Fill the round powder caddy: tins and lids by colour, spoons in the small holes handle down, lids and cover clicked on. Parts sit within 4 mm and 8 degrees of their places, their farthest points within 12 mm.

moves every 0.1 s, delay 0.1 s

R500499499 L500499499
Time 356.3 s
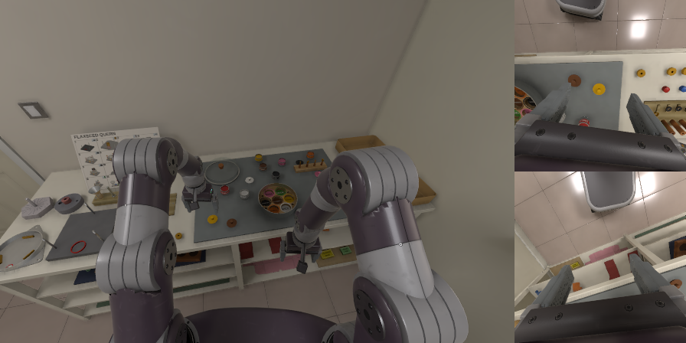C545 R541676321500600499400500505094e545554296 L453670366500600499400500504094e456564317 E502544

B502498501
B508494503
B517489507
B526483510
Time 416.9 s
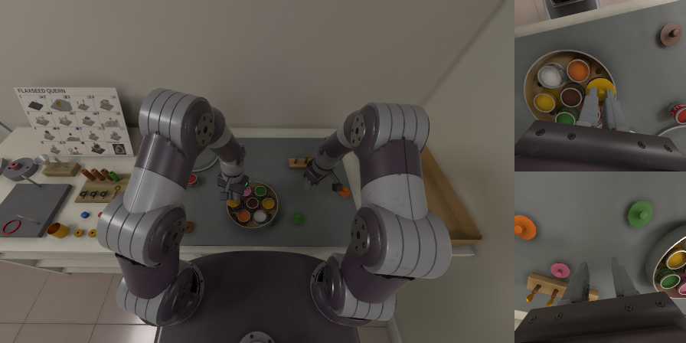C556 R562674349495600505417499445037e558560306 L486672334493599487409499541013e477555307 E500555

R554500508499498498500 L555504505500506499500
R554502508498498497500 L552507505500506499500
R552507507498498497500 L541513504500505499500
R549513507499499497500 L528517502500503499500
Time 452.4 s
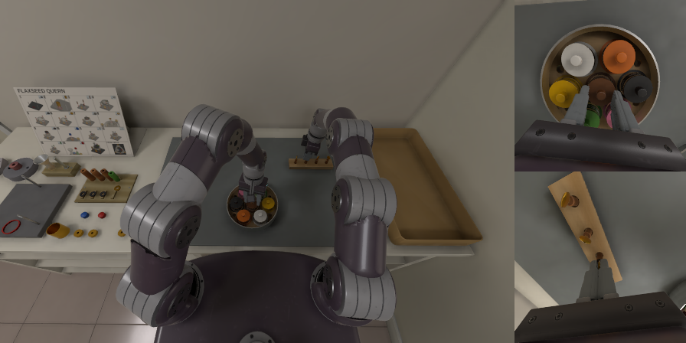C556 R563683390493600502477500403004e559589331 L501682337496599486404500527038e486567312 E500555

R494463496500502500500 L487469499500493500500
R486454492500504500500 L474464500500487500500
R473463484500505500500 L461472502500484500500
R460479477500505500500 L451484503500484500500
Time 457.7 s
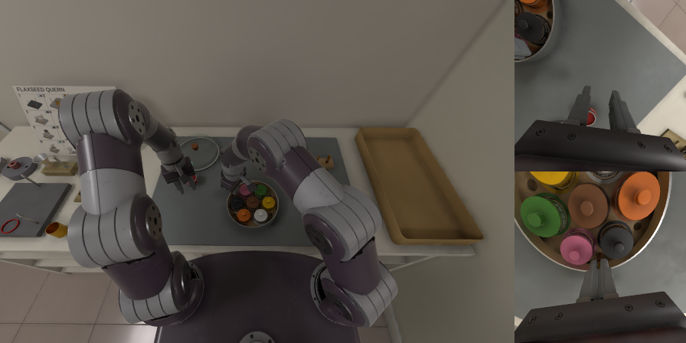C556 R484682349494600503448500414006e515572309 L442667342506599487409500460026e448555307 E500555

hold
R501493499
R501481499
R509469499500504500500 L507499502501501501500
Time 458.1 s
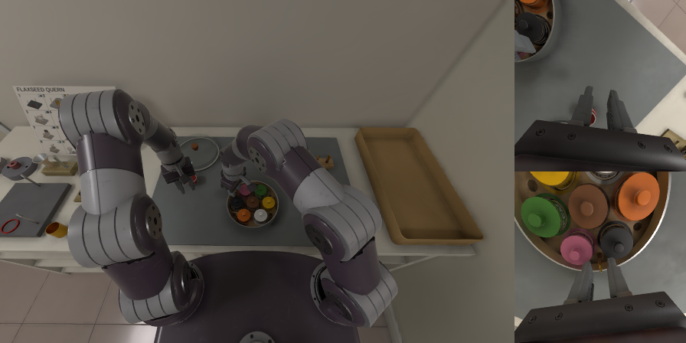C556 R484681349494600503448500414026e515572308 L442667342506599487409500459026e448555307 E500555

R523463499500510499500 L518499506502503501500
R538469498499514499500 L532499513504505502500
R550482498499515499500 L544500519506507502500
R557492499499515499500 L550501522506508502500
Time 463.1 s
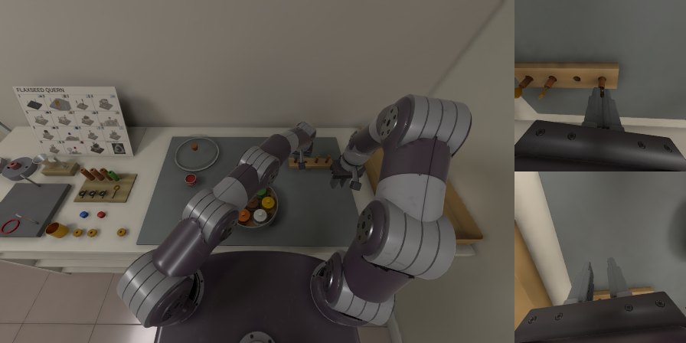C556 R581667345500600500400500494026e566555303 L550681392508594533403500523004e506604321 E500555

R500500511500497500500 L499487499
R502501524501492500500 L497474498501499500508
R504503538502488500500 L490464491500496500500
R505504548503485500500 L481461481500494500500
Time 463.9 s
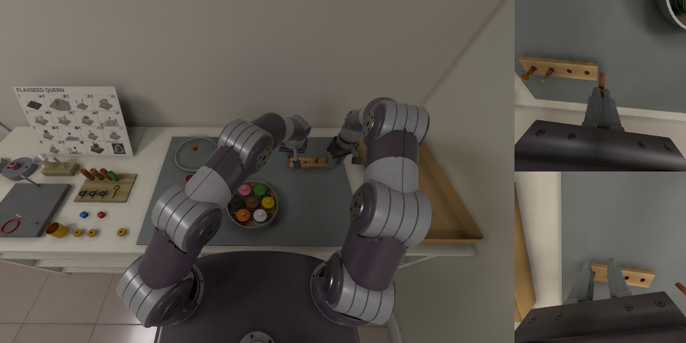C556 R585670374498600503407500464026e569569318 L537664380505594535401501512004e499576313 E500555

R504509544503486501500 L458500460499492501500
R503510532503489500500 L458500460499492501500
R501506517503494500500 L458500459499492501500
L458499459499492500500
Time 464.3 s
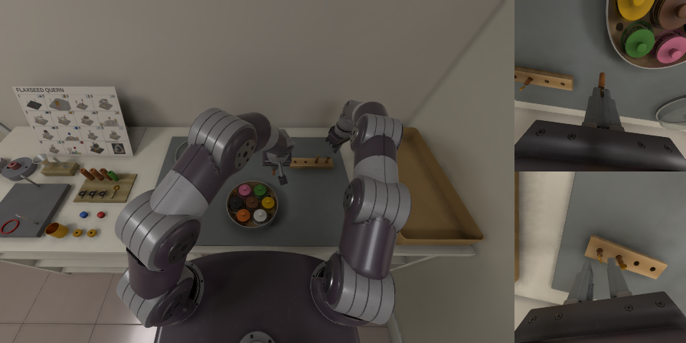C556 R587674391496600505415499448026e571584327 L520664364500594535400500501004e491563304 E500555

L458500460499492500500
L458500460499492500500
L458501460499492501500
L458501461499492501500
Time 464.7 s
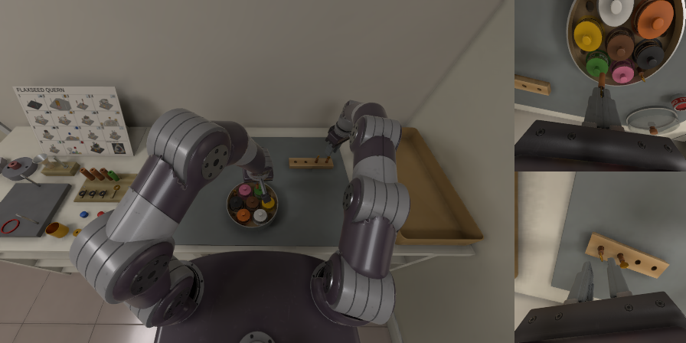C556 R588675391496600506415500448026e572586329 L503664348497594535400501490004e482555294 E500555

L459502461500492501500
L460505462500492501500e481495477
L467510469499493500500e488498487
L476513477499495500500e493502496
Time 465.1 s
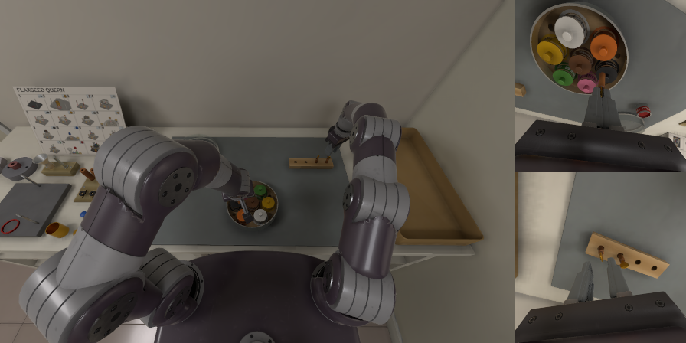C556 R588675392496600506415500448026e572586329 L487665332493594534402500480004e473552283 E500555

L486510487
hold
L499500498500499500500
hold
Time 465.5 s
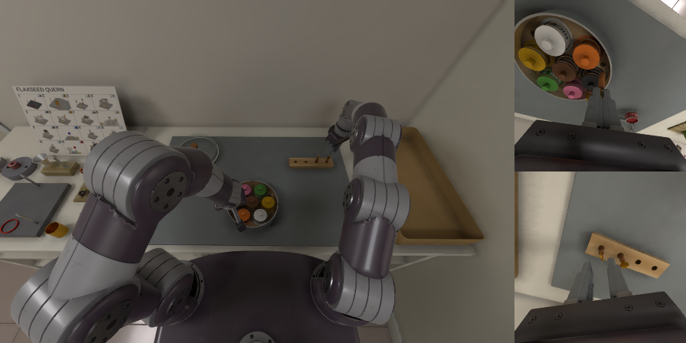C556 R588674392496600506415500448026e572585328 L482668328492594533403500476004e470552281 E500555

hold
R498502498 L500508499
R498507497 L500516499e505512508
R498512497e500502501 L500518499e506514509
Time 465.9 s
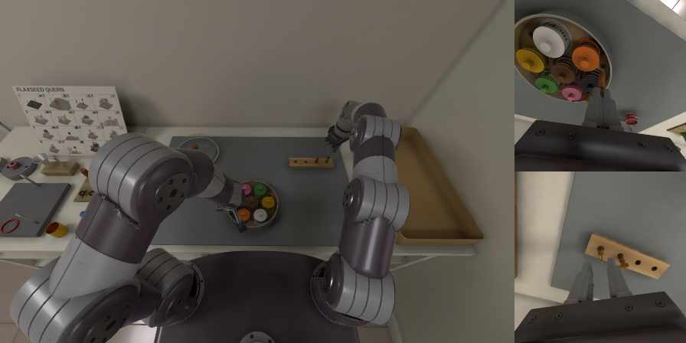C556 R587675391496600506415500448026e572585329 L482671328492594533403500476004e471553281 E500555

R499515498e500502503 L500516499e504513507
R499514499500499500500 L500512499e503511504
R499511499 L500509499e502508503
R499505499e500505501 L499507499e502507503
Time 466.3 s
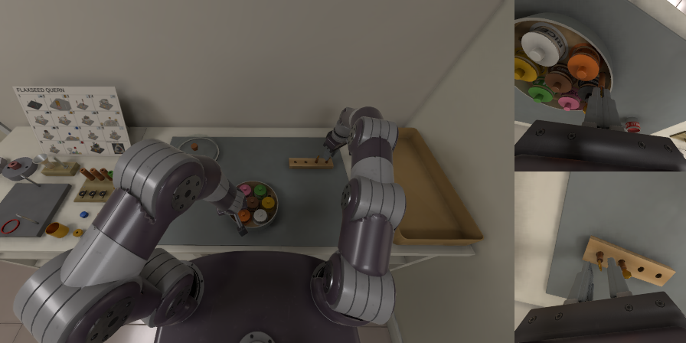C556 R587682391496600506415500447026e572588330 L482677328492594533403500476004e473559284 E500555

L499507499e502506504
L499507499
L500506499
hold
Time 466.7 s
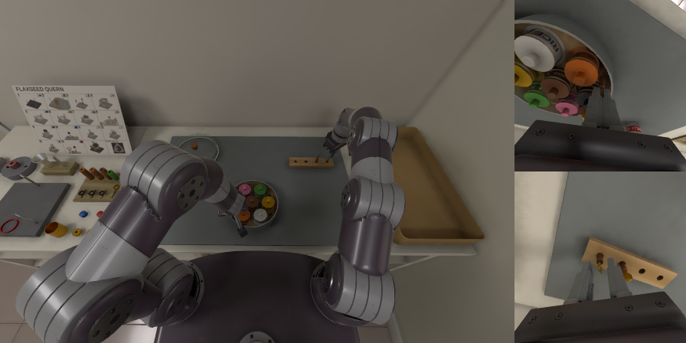C556 R587682391496600506415500447026e572588330 L482680328492594533403500476004e473561285 E500555

hold
hold
R500499499500500500480 L499500499500500500522
hold
hold
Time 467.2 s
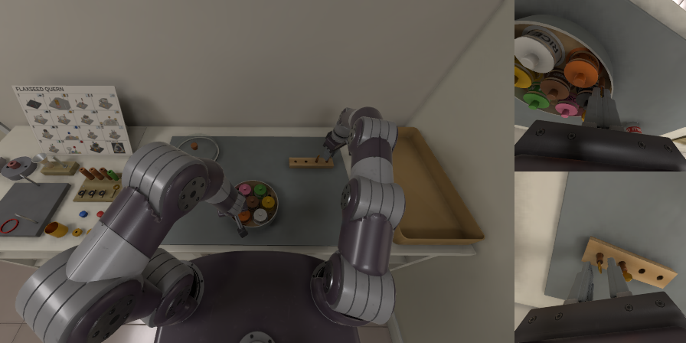C556 R587682391496600506415500447023e572588330 L482680328492594533403500476013e474562285 E500555

hold
R499492499 L499492499
R499481499500500499497 L499481499
R492472494 L494475508500498500500
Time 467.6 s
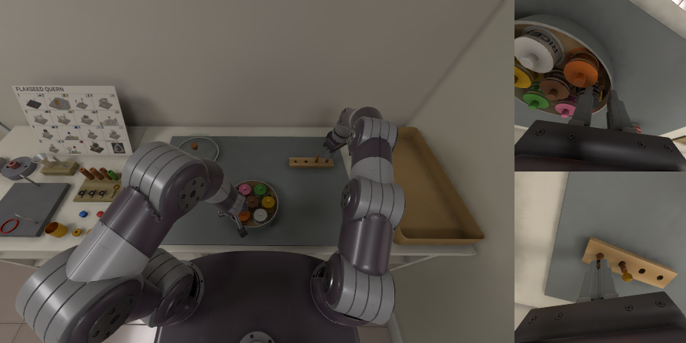C556 R587681391496600506415500447004e572588330 L482679328492594533403500476026e473561285 E500555

R480468487500498500500 L484478523499494500500
R469474480500496500508e483468484 L475485536498492500500
R461485475499496500500 L471493543498491499500
R456493471499496501500 L470497545498491499500
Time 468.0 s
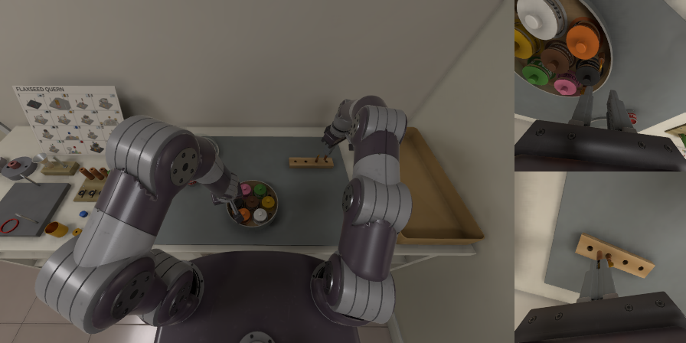C556 R580670387497600507417501445003e567576326 L477671337490595531405500469026e471553292 E500555

R455497470499496501500 L470499545498491500500
R455499470499496501500e487490492 L471499545499491500500e488503541
R455500469499496501500 L471498545499490500500
R455499469500497500500 L471498545499491499500
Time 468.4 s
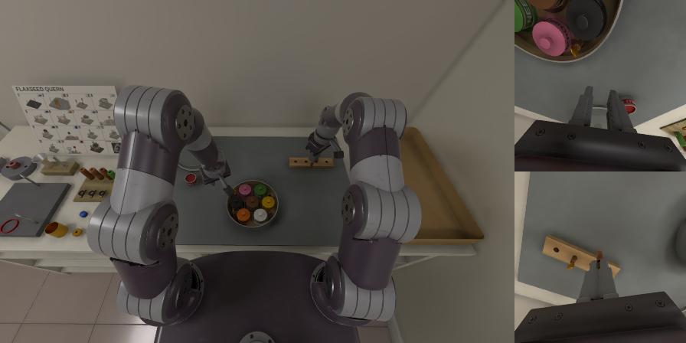C556 R562669375496600506420500440004e558567318 L465671356487596526410500457026e467554309 E500555

R455500469500496500500 L471499545499491499500
R455499471500496501500 L471498545499491499500
R455500470499496501500 L471498545499491499500
R456500469499496501500 L471498546499491499500
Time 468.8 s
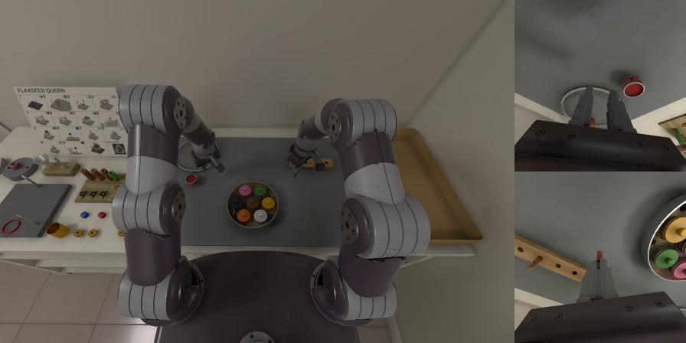C556 R544670364496600506423501436004e548562311 L453672375486597521416500445026e460561320 E500555

R456500470499496501500 L472499545499491499500
R459501472499497500500 L472500545500491499500
R467502477499497500500 L472501545500491499500
R478502485500498501500 L474503540500492500500
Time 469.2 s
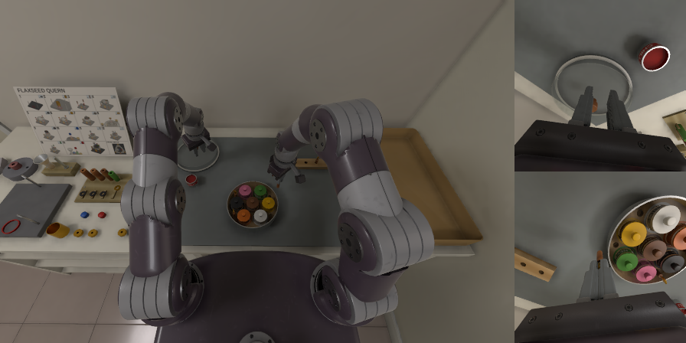C556 R525670352496600505427501432004e539559305 L442672394485597517424500435026e454574329 E500555

R490501492 L480506533500493500500
L488506521500495500500
L495503509
R500500499
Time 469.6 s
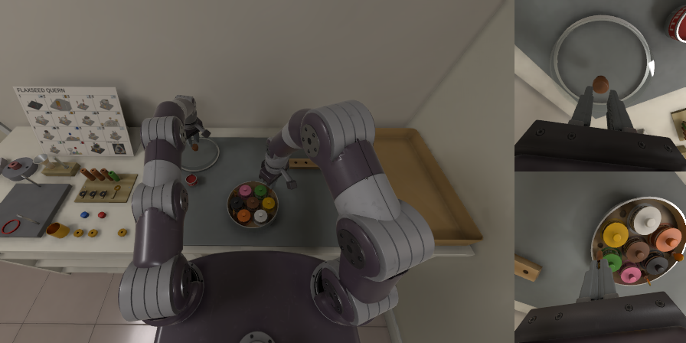C556 R520671348495600505428500431004e536558303 L433675408485598513431499428026e450592335 E500555

hold
hold
R501499499
hold
L502499499
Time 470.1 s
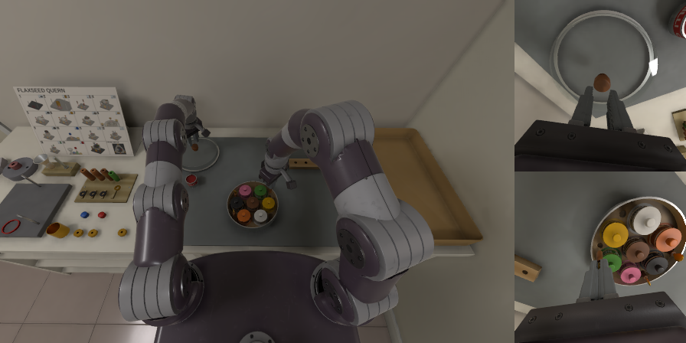C556 R520671348495600505428500431004e536558304 L433675408485598514431500427026e449593336 E500555

hold
hold
hold
R500508498
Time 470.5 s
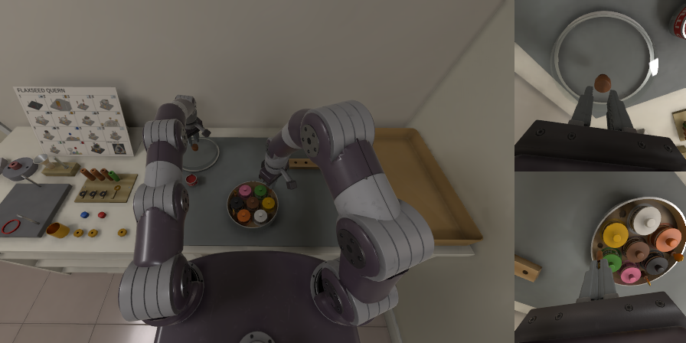C556 R520671348495600505428500431004e536558304 L433675409484598514431500427026e449593336 E500555

R500516497
R500518498
R501515499
R501512499
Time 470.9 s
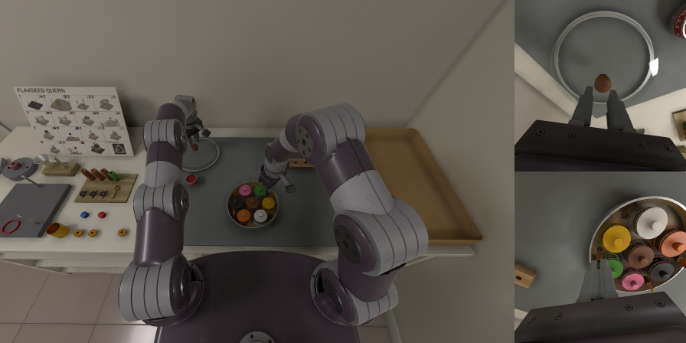C556 R519677348495600505428500431004e535562306 L433675409485598514431500427026e449593336 E500555

R501509499
R500508499
R500507499
R501506499
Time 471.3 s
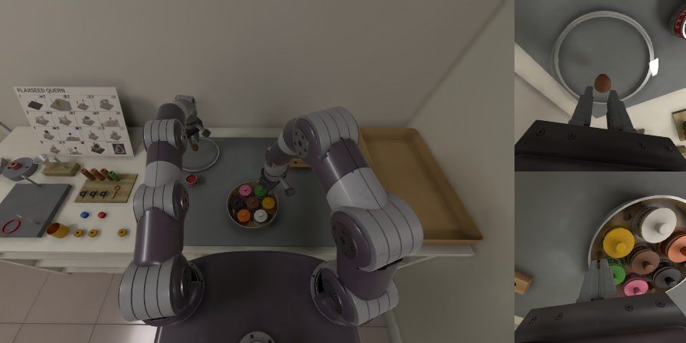C556 R519681348495600505428500431004e534565308 L433675409484598514431500427026e449593336 E500555

R501506499
hold
hold
hold
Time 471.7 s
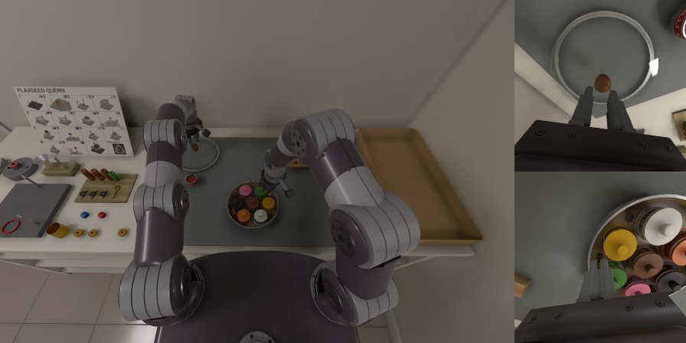C556 R519683348495600505428500431004e534566310 L433675409485598514431500427026e449593336 E500555

hold
hold
R502500499
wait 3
R501500499500500500522
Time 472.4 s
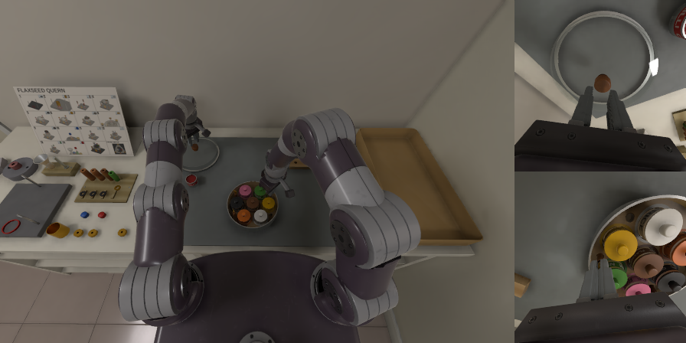C556 R520683348495600505428500431004e534566310 L433675409485598514431500427026e449593336 E500555

hold
hold
hold
R500492499
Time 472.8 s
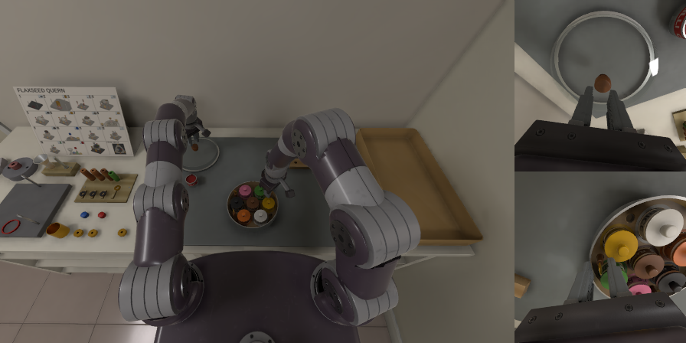C556 R520684348495600505428500431026e534567310 L433675409484598514431500427026e449593336 E500555

R500481499
R506477503500504500500
R515480510500511500500
R522488515500517500500
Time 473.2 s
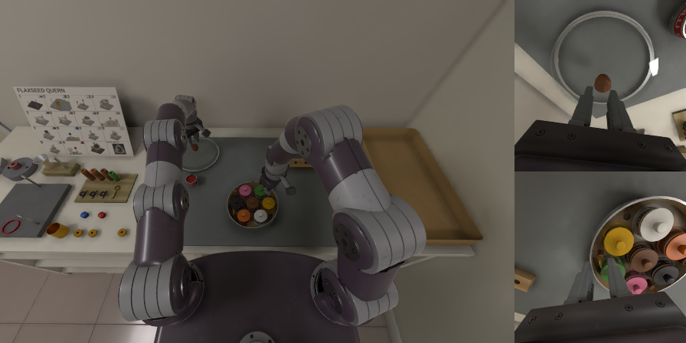C556 R521678348495600506426500432026e535562307 L433675409485598514431500427026e450593336 E500555

R525493519500519500500
R526497520500518500500
R526499519500518500500
R526499519500518499500
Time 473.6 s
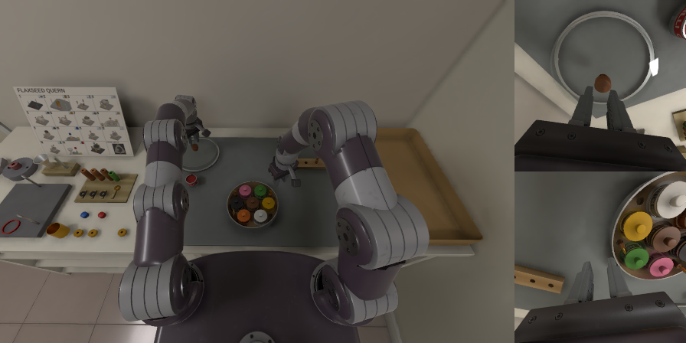C556 R530674356496600506412500453026e541562309 L433675409485598514431500427026e449593336 E500555

R527499519500518499500
R526499519500518500500
R526499519501519500500
R526499519501519500500
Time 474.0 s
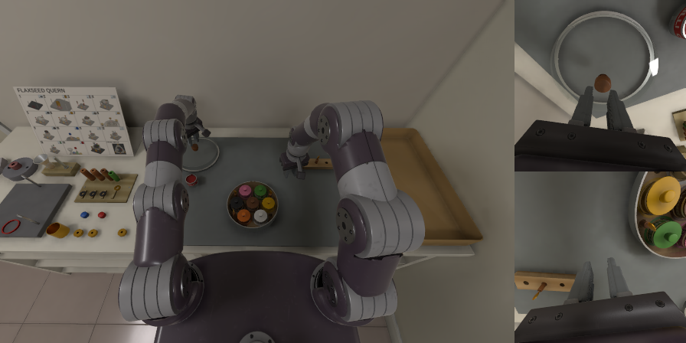C556 R541674364498600506402500478026e546565314 L433675409485598514431500427026e449593336 E500555

R526499519500518500500
R526499520500518499500
R526499519500518499500
R526499519501518500500
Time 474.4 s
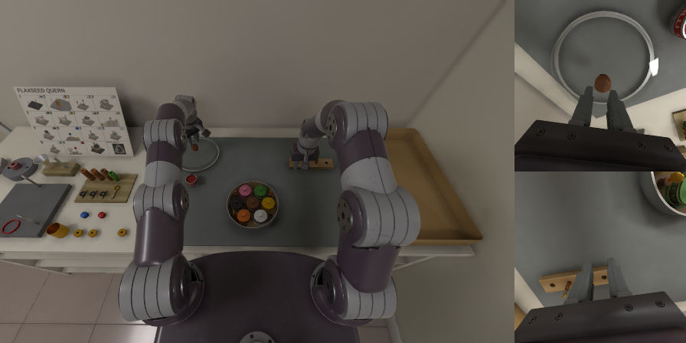C556 R552674372500600506400500505026e552568318 L433675408484598514431500427026e449593336 E500555

R526499519501518500500
R526499519501518500500
R525499519500518499500
R525500519500518499500
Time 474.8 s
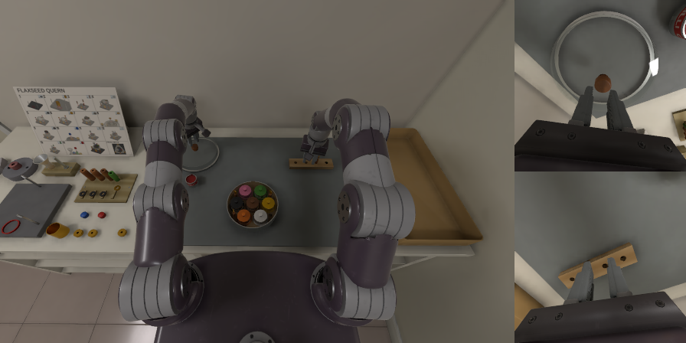C556 R564674381502600506405500532026e557573322 L433675408484598514431500427026e449593336 E500555

R526500519501518500500
R523500517501516500500
R519501513501514500500
R512501508500509500500
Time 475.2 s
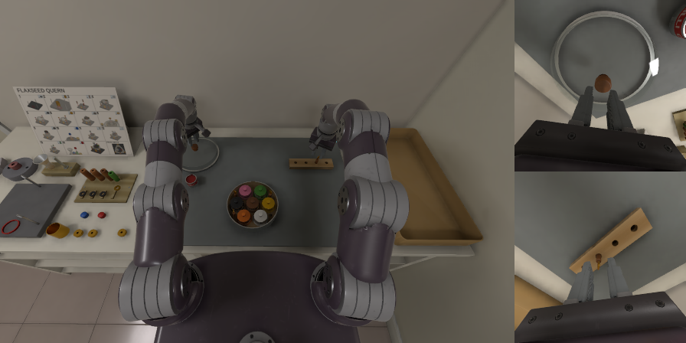C556 R574675388504600505416500555026e562580327 L433675408484598514431500427026e449593336 E500555

R505500503500504500500
R501499501
R500499499501500499500
hold
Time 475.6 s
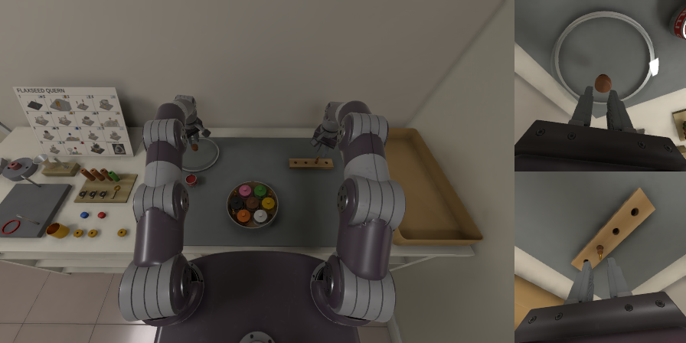C556 R577675391504600505421500562026e564584328 L433675408484598514431500427026e449593336 E500555

hold
R499503498
R498507498
R499512498
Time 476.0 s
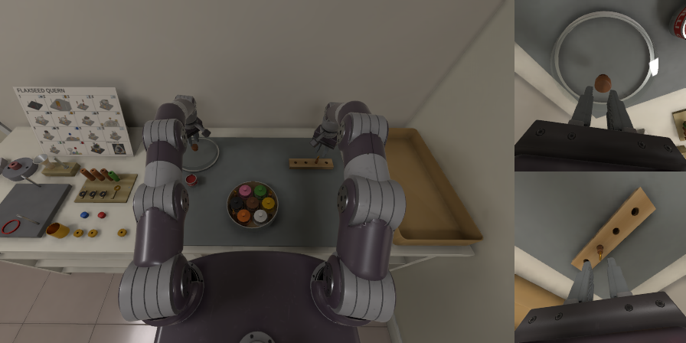C556 R577676391505600505421500562026e564583328 L433675408484598514431500427026e449593336 E500555

R500515498
R500515499
R500510499
R500506498
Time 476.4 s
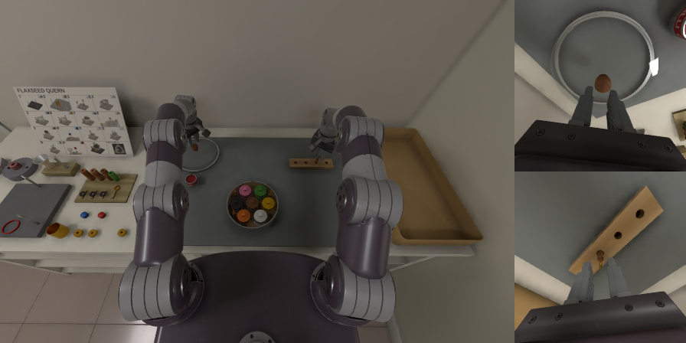C556 R577682391505600505421500562026e564587329 L433675408484598514431500427026e449593336 E500555

R500501499
hold
hold
R500499498500500500480
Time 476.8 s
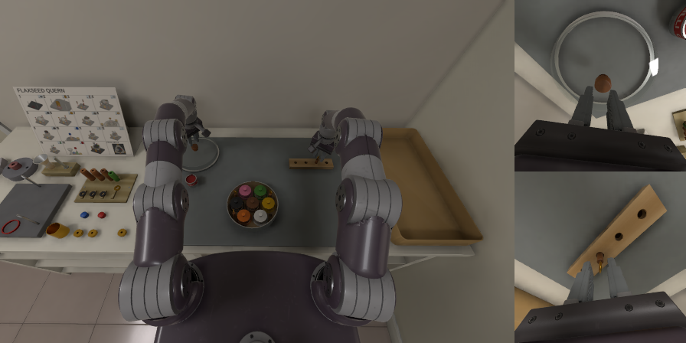C556 R577684391505600505421500562026e564588330 L433675408484598514431500427026e449593336 E500555

hold
R500499499
hold
R500497499
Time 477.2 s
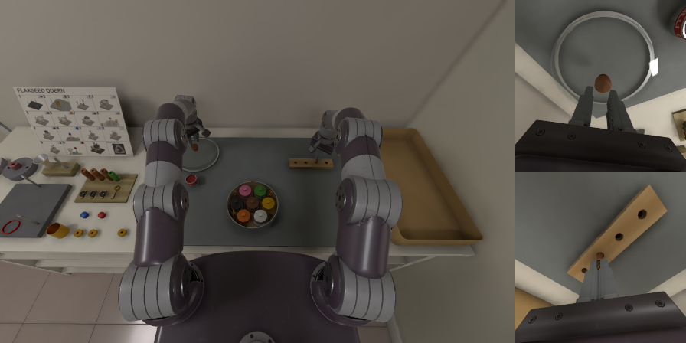C556 R577684391505600505421500562004e564588330 L433675408484598514431500427026e449593336 E500555

R500486499
R498475496500498500500
R488469486500492500500
R478470474500487500500
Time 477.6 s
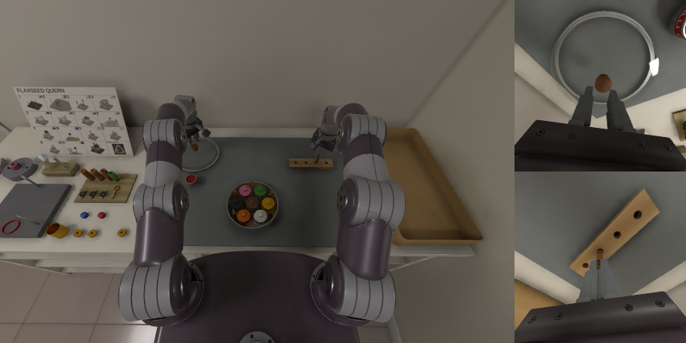C556 R576677390505600506420500560004e563584328 L433675408484598514431500427026e449593335 E500555

R470478464500485500500
R465489459500484500500
R463497457499484500500
R463499457499484501500
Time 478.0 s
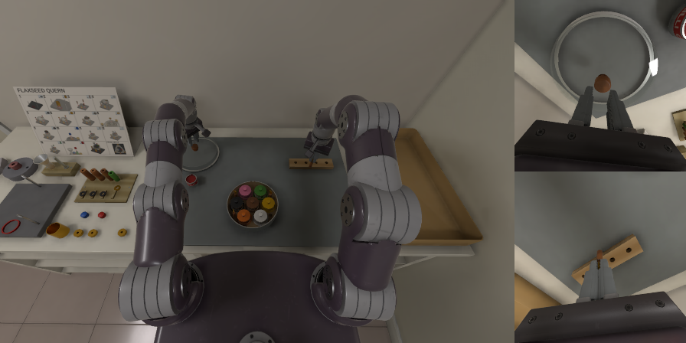C556 R563670376504600507409500541004e557569319 L433675408484598514431500427026e449593336 E500555

R463500457499484501500
R463500456499483500500
R464500457499484500500
R464500457499484501500
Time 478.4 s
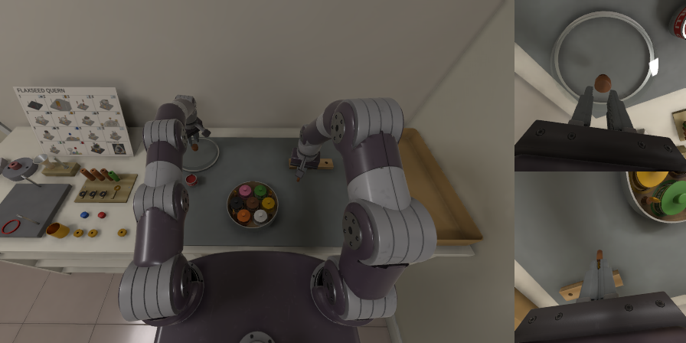C556 R548670358502600508402501518004e550560309 L433675408484598514431499427026e449593336 E500555

R463500457499484501500
R463500457499483500500
R463500457499483500500
R464501457499484501500
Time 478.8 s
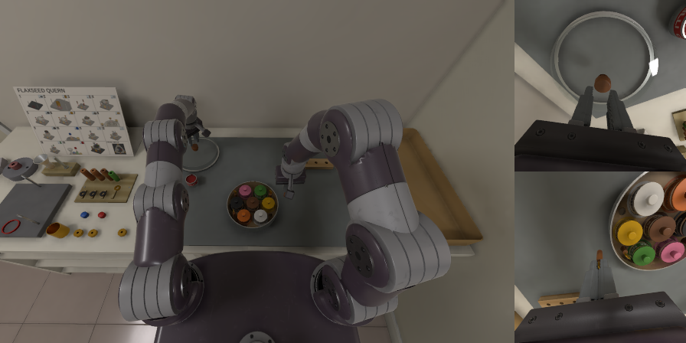C556 R532670341501600508400501494004e542555300 L433675409484598514431499427026e449594336 E500555

R470502464499487501500
R476503472499490501500
R487502483499494501500
R495500493
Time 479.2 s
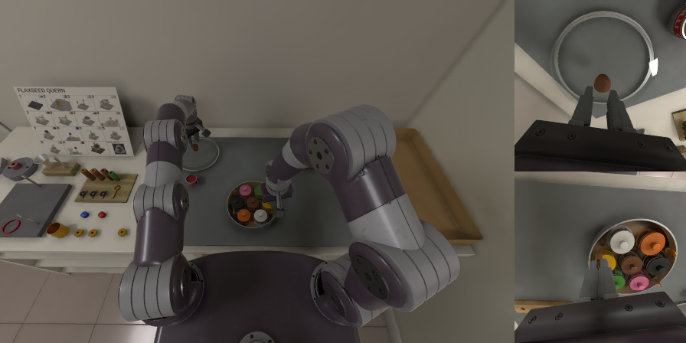C556 R520671328499600507403501477004e536552293 L433675409484598514431500427026e450594336 E500555

hold
hold
L500499499500500500530
hold
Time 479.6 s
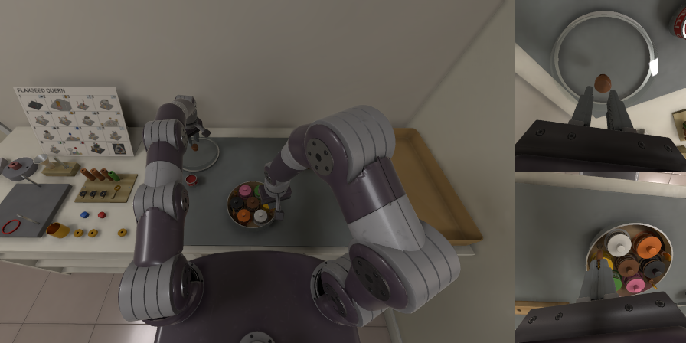C556 R520671327498600506403500476004e535552292 L433675409484598514431500427027e449594336 E500555

hold
hold
R500501499 L501499498
R500508499 L501501497
R500514500 L500505497
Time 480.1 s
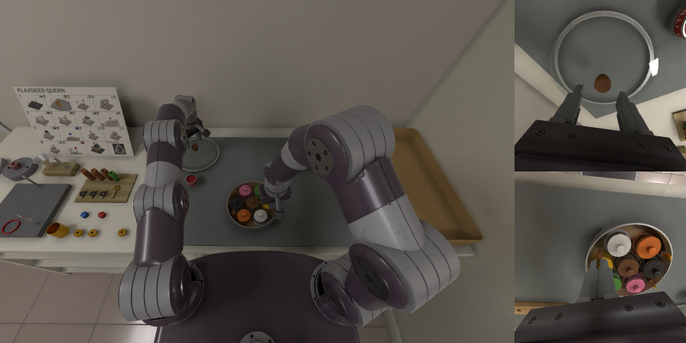C556 R520671327498600506403500477004e535552292 L433675409485598514431500427056e449594336 E500555

R500517500 L500511498
R500516500 L500515498
R500512499 L500513498
R500508499 L501509498
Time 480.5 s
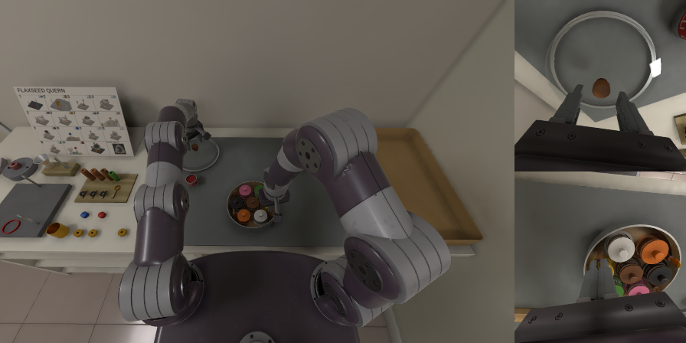C556 R519678328498600506403500477004e533557297 L433679408485598514431500427056e449596336 E500555

R500507499 L501504499
R501508499
R501507499
R501506499
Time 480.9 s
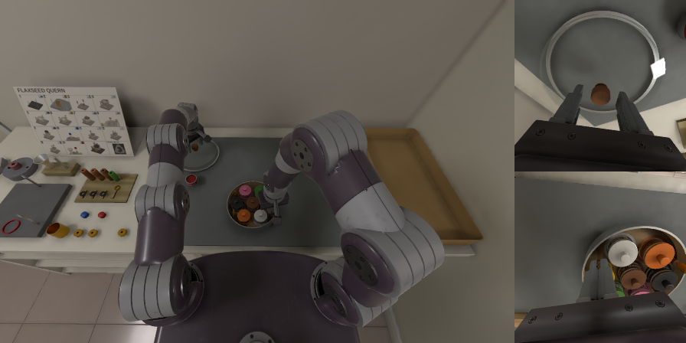C556 R519681328498600506403500476004e532560299 L433682408485598514431499427056e449598337 E500555

R500503499
hold
hold
hold
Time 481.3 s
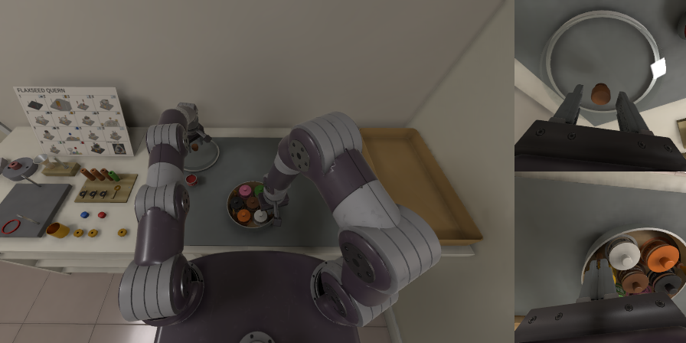C556 R519683328498600506403500476004e531561300 L433682408485598514431500427056e449598337 E500555

R501499499500500500522 L501499499500500500460
L500499499500500500460
L500499498500500500460
L500499499501500500490
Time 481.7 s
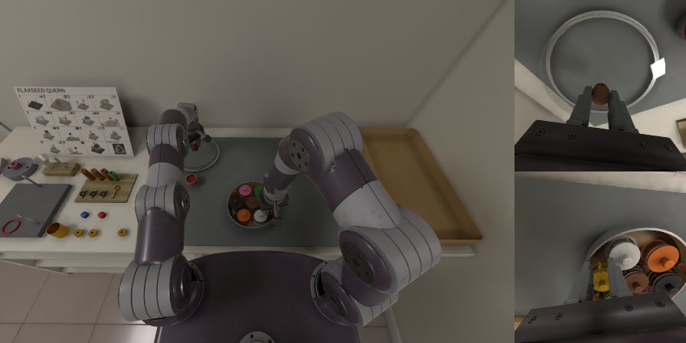C556 R519683328498600506403500476026e531561300 L433682408485598514431500427029e449598337 E500555

R500494499 L501492499501500500490
R500483499 L501481498501501500490
R506471500499503500500 L503465496501502500500
R516464500497508499500 L508450491500503500500
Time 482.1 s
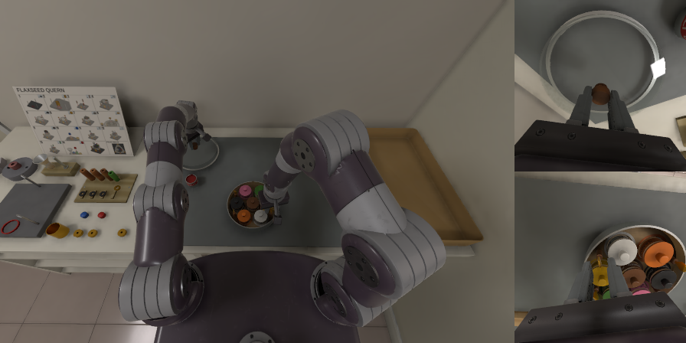C556 R520679327498600506403500477026e533559297 L433678407485598515430500428029e450595336 E500555

R529467503495511499500 L517449483500504500500
R541478506494513499500 L525458475500504500500
R548490508493514499500 L532473468500504500500
R550497508493513499500 L536485464500504500500
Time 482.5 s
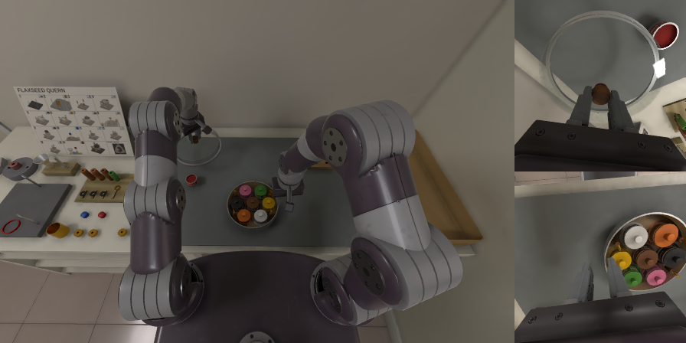C556 R532667330499600499400499493026e541551294 L440661400486598516427500432029e452576330 E500555

R551499508494513499500 L538493461499504500500
R551500507494513499500 L538496460499504500500
R546501506494512499500 L538497460499504500500
R538503505495510500500 L538497461499504500500
